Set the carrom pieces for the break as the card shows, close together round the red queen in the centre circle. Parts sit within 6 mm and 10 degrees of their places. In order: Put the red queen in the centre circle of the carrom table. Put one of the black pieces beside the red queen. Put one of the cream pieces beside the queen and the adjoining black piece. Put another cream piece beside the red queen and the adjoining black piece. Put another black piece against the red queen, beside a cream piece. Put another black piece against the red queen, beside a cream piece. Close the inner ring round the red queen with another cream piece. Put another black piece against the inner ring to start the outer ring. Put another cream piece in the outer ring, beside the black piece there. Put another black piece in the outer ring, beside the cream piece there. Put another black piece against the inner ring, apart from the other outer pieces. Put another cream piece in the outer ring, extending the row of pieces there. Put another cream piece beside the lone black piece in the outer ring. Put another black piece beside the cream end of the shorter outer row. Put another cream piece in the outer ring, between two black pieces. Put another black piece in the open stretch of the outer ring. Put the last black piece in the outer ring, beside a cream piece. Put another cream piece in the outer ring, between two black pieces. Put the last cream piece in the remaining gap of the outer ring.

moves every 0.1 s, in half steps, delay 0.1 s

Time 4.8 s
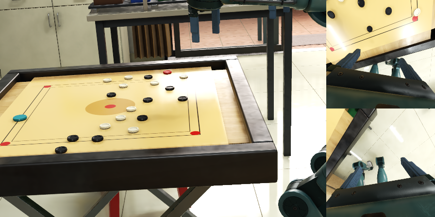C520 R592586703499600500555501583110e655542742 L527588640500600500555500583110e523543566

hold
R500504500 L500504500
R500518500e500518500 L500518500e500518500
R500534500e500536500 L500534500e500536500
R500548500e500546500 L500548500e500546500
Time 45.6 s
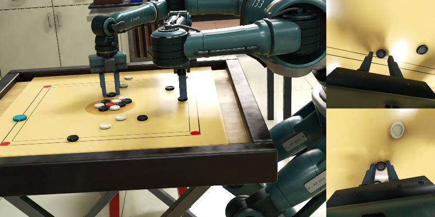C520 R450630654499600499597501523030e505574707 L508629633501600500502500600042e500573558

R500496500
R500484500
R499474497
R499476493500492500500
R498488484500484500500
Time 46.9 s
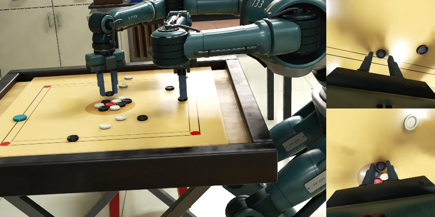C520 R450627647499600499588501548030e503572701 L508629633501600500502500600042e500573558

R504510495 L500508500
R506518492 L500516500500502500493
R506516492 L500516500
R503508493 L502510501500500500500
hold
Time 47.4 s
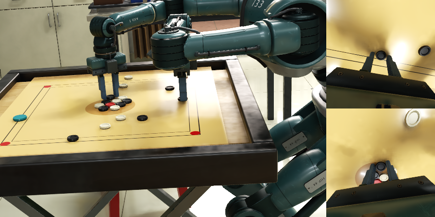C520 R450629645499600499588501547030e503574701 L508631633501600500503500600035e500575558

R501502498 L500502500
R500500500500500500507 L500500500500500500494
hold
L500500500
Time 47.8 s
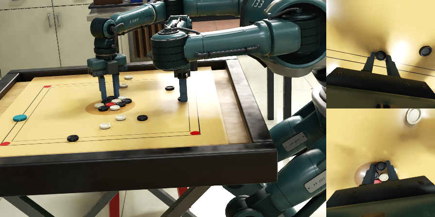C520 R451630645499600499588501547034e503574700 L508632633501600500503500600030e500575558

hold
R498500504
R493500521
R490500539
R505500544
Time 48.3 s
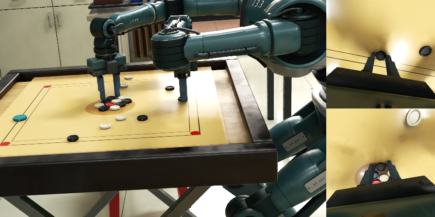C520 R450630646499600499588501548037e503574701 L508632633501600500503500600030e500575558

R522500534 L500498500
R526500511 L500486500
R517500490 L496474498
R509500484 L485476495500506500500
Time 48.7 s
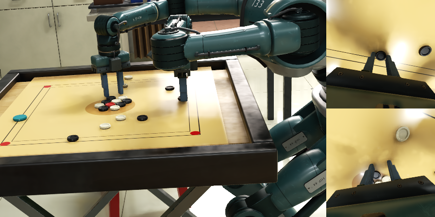C520 R453630653499600499588502547037e505574709 L508630633501600500503500600030e500574558

R505498489 L469486491500512500500
R501486498 L454496486500516500500
R499472508500498500505 L444500482500520500500
R500470530500496500500 L441500481500522500500
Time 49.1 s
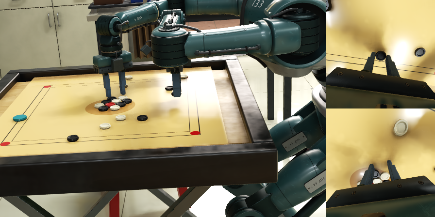C520 R454629651499600499588501547037e505573708 L502627631501600500510499599030e500573556

R507476553499492497500 L440500483500524500500
R511482581499488497500 L438500482500522500500
R512486597500484500500 L439500480500522500500
R514492604500484500500 L441500481499522502500
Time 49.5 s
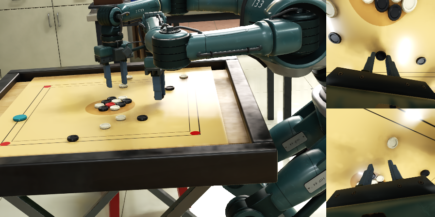C520 R455623662500600499585501553042e509571716 L489627627501600501527499596030e501573553

R516500605500484500500 L440500483499522502500e499492497
R516508605500484500500 L438500482500524500500
R515516602501484498500 L441500481500522500500
R512520588501486498500 L450506485500518500500
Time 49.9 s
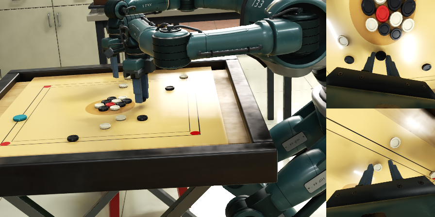C520 R458623684499600498578502562042e518571732 L476627623501600500543499590030e501572552

R510520568502488501500 L461510490499514502500
R506514537 L479508493499508502500
hold
hold
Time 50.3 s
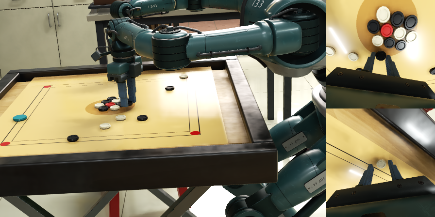C520 R460627699499600499572502569042e525573739 L468629621501600500552499585030e501573553

hold
hold
hold
R500508500 L496508505
R500516500500500500493 L493516506
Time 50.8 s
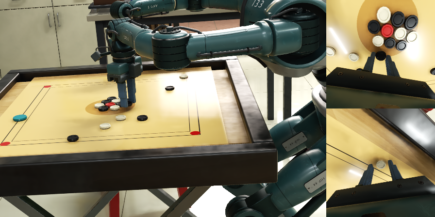C520 R460627699499600499573501569042e525573739 L467629621501600500552500585030e501573553

R500518500 L491518505
R500510500 L494510504
R500504500 L497504503
hold
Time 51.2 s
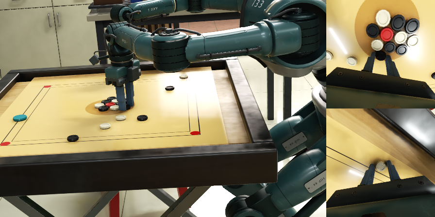C520 R460630699499600499573501569035e525574739 L466632622501600500552500586030e500575555

hold
R500500500498500499494 L500500500500502500507
hold
R500500500500500500500
hold
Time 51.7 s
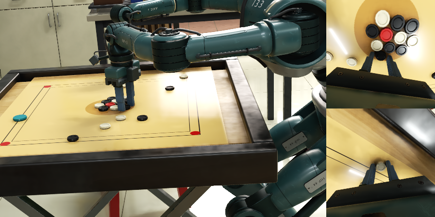C520 R460630699499600499573502569030e525574739 L466632622501600500553500585037e500575555

R500498500 L500498500
R500486500 L503484499
R500474496 L503472497500500500505
R491476474500496500500 L500476489502506501500
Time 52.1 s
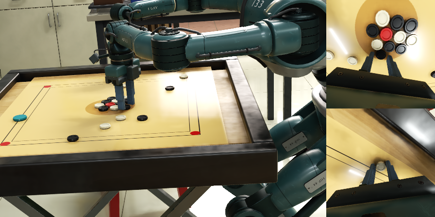C520 R460628699499600499573501569030e525574739 L466630622501600500553500585037e500574555

R482488451500492500500e468488469 L497488481500514500500
R474496425500490500500 L496490470500520500500
R469498410500488500500 L496488463500524500500
R467500401500486500500 L495490461500526500500
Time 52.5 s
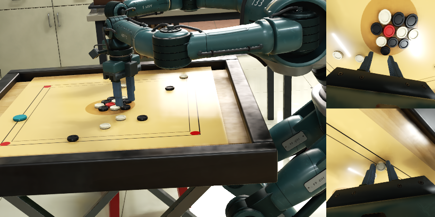C520 R456625687499600499568501573030e519572733 L466626617500600500562499579042e501572552

R467500401500486500500 L495492461500528500500
R466500402500488500500 L495500461500528500500
R464500402500488500500 L495508461500526500500
R466500402499486502500 L494514463500526500500
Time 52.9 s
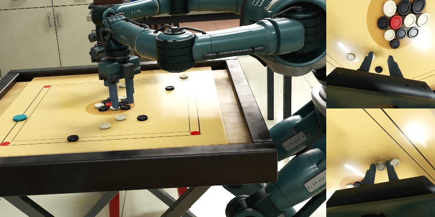C520 R449625666500600499561501579030e509572716 L465626608500600500576499564042e503572545

R467500405499486502500 L496514463500526500500
R472504418499488502500 L496512468498522499500
R478510436500492500500 L498510475498518499500
R486508466 L499506487
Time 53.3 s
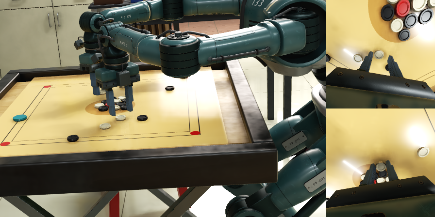C520 R443626647500600499553501585030e502572696 L464628601501600500587499550042e505574539

hold
L500498500500500500500
R500500500499500502500
R500500500
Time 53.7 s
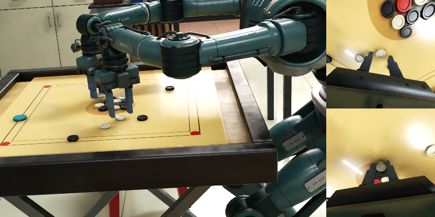C520 R442627644500600499553501585030e502573690 L464629600501600500588499547042e506574538

hold
hold
hold
R503510497 L500510500
R509518495 L500518500500500500493e501500498
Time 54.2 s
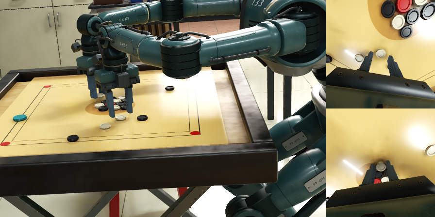C520 R442627644499600499553501585030e502573691 L464629600501600500588499548042e506574538

R509516495 L500518500
R506510496 L498508499
L500504500
hold
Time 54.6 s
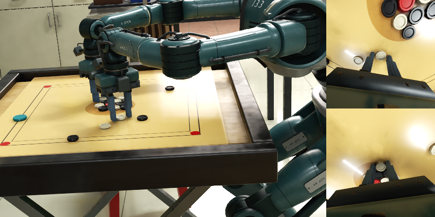C520 R443630643499600499553501585030e502575692 L464632600501600500588499548035e506574538

hold
R500500500500498500507 L500500500500500500494
hold
R500500500500500500500
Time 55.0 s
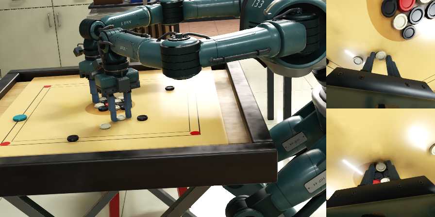C520 R443630643500600499552501585037e502575692 L464632600501600500588499548030e506574538

hold
R500498500
R499486502
R500472504500500500505 L500498500
R519470517500498500500 L500486500
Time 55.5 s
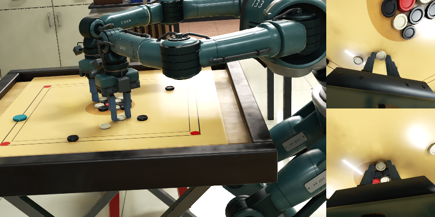C520 R443627643499600499552501585038e502573692 L464632600501600500588499548030e506574538

R544476530500496500500 L500474500
R565482546500492500500 L500478504500506500500
R578486556500490500500e531486600 L498488510500512500500
R585492561501490498500 L495496515500516500500
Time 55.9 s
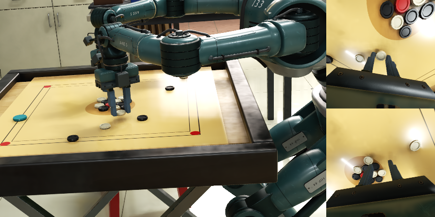C520 R453623651499600499549501587042e504572704 L464628601501600500589499545030e506573538

R589498561501490498500 L497496518500520500500
R587500560501490498500 L497498518500522500500
R587500560501490498500 L497500518500524500500
R587500560499492497500 L496500520500524500500
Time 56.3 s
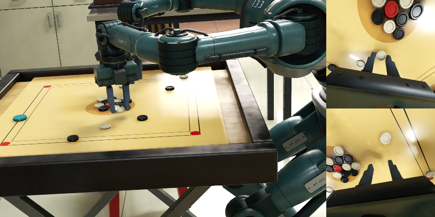C520 R472622664499600499542501591042e513570724 L463627604501600500595499531030e504573541

R589502561499490497500 L496500520500522500500
R588502562501490498500 L496500520500522500500
R587502560501490498500 L497502518500522500500
R587508560501490498500 L495504517500522500500
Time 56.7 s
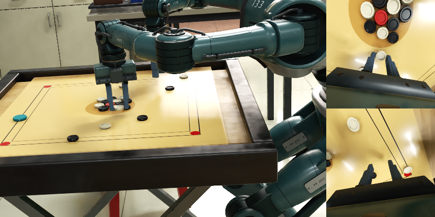C520 R490623677499600499536501593042e527571741 L462627608501600500599499514030e503573545

R586516559501490498500 L495506517502522501500
R574520552501492498500 L495506515501518503500
R557520540501494498500 L499504513499514502500
R532514521 L499504506500508500500
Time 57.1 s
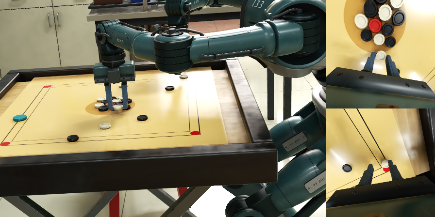C520 R507626688499600499530501596042e544573753 L461628612500600500600500500030e502574548

R510506507 L499502502
hold
hold
hold
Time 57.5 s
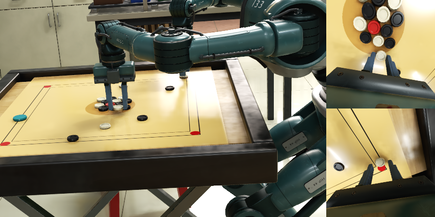C520 R509627690499600500529501596042e549573755 L461629613500600500600500498030e502574549

hold
L500510504
L500518509
L500516511
L500508509500500500507e496494509
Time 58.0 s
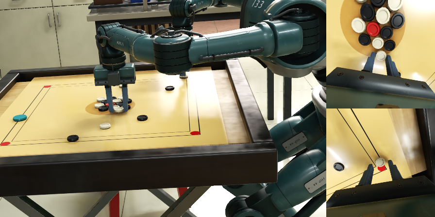C520 R509627690499600500529500596042e549573755 L461631614501600500600499498030e502575550

Re500494500 L500504504e497492507
Le499498502
hold
L500500500
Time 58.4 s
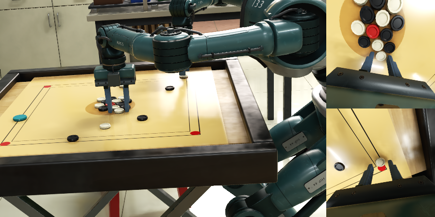C520 R509627690499600500529501596042e549572755 L461632615500600500600500498037e501574551

L501486498
L504472495500502500505
L518470479500508500500
L536476463500516500500
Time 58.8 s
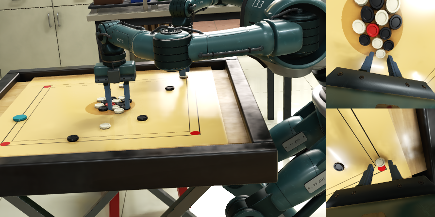C520 R509627690499600500529501596042e549572755 L462628614500600500600500496042e501573550

L555490443500524500500
L565502436498528499500
L561512439499526497500
L547518453501522498500
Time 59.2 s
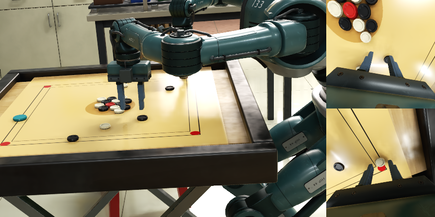C520 R509627690499600500529501596042e549572755 L473626602500600500598500479042e506572537

L526514474
L508506491498504499500
hold
L500500500
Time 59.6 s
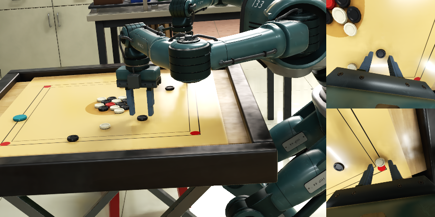C520 R509627690499600500529501596042e549572755 L478629597500600500596500471042e510574529

L500500500
L500510500
L500518500500500500493
L500516500
L500510500
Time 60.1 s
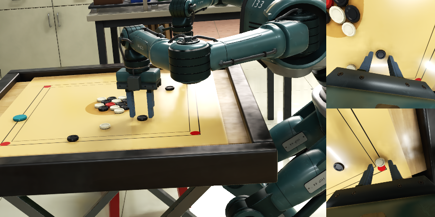C520 R509627690499600500529500596042e549572755 L478631597501600500596499471038e510575529

hold
hold
L500500500500500500494
hold
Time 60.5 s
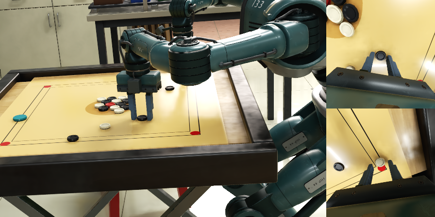C520 R509627690499600500529501596042e549572755 L478632597501600500596499471031e510575529

L500496500
L500484500
L497474503
L480476511500506500500e489480515
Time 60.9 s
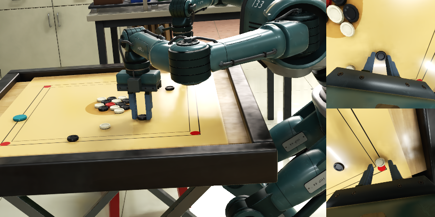C520 R509627690499600500529500596042e549572755 L478631597501600500596499471030e510575529

L458488521500512500500
L438496532500516500500
L427500538500520500500
L422500540500522500500
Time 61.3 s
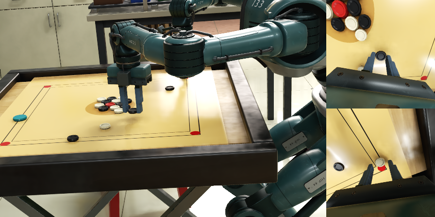C520 R509627690499600500529500596042e549572755 L470627601501600500593499465030e507572536

L422500540502522501500
L432504536501518503500
L447510527499514502500
L470508513499508502500
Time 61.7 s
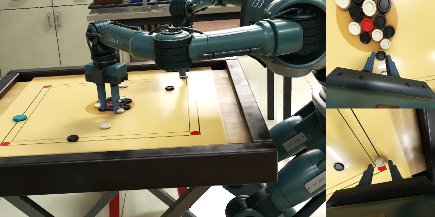C520 R509627690499600500529500596042e549572755 L454628609501600500587499451030e501573551

L489504504
hold
hold
hold
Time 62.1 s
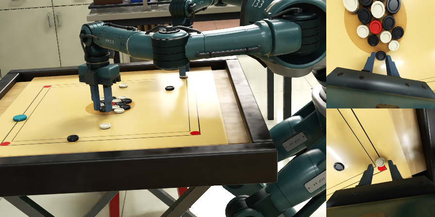C520 R509627690499600500529501596042e549572755 L450629611500600500585500448030e500574555

hold
R500510500 L502510505
R501518498500500500493 L505518509
R501516498 L505516509
R500510500 L504508506
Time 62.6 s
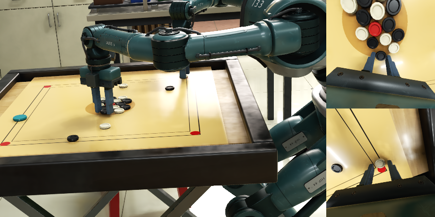C520 R509630690499600500529500596035e548573755 L451631612500600500585500448030e500575556

hold
L499502502
hold
R500500500500500500494 L500500500500500500507
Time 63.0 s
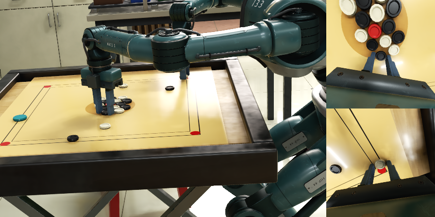C520 R509630690499600500529501596035e548573755 L451632613500600500585500448030e500575556

hold
hold
hold
R500492500 L493500491
R500478500 L481500474
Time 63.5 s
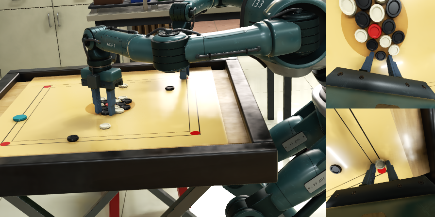C520 R509630690499600500529501596030e549573755 L451632613500600500585500448037e500575556

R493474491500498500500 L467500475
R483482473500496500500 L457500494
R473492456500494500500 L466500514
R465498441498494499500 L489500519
